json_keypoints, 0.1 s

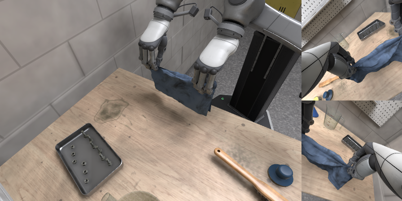R 648 -43 1068, 6 2 -100, 96 28 6, 0, tips 18 46 132, 25 61 135, 6 61 134, -11 58 131. L 598 133 1069, 6 2 -100, -96 -27 -6, 0, tips 18 -46 132, 24 -61 135, 6 -60 134, -12 -57 131. Camera 908 390 1450, -30 -60 -74, -83 54 -10
{"right": {"points": [641.0, -44.8, 1187.7, 638.2, -45.7, 1067.3, 657.3, -40.2, 1068.4], "thumb": [17.9, 45.6, 132.2], "index": [24.7, 61.1, 134.6], "middle": [6.3, 61.2, 134.3], "ring": [-10.8, 58.1, 131.3]}, "left": {"points": [590.9, 130.7, 1188.4, 588.1, 130.3, 1068.0, 607.3, 135.7, 1069.2], "thumb": [18.0, -46.2, 132.4], "index": [24.4, -61.1, 135.0], "middle": [6.2, -59.7, 134.0], "ring": [-11.6, -56.5, 131.4]}}

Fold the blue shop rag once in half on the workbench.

{"right": {"points": [651.0, -42.7, 1168.5, 647.9, -43.7, 1048.1, 667.5, -38.1, 1049.3], "thumb": [17.9, 53.0, 129.3], "index": [24.1, 55.8, 132.7], "middle": [6.2, 59.6, 133.7], "ring": [-10.9, 58.8, 131.3]}, "left": {"points": [600.3, 134.5, 1169.5, 597.3, 134.1, 1049.1, 616.8, 139.7, 1050.4], "thumb": [18.1, -53.5, 129.7], "index": [23.5, -55.4, 132.5], "middle": [6.2, -58.2, 133.3], "ring": [-11.4, -56.8, 131.4]}}
